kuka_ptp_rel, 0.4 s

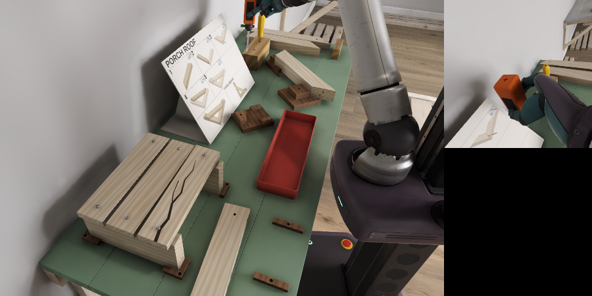R joints 62 41 -22 71 79 40 -11, 374 -640 271, 83 4 -56, -3 -99 -11, 36, tips 16 21 124, 24 72 125, 7 71 126, -10 43 56, -22 42 51. Torso joints 603. Base. Camera 420 599 721, 3 -74 -67, -100 -5 0

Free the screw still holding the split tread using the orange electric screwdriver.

PTP_REL {A1 3.88, A2 12.07, A3 -3.03, A4 -17.74, A5 -3.35, A6 -0.75, A7 13.33}
GRIP(20.7)
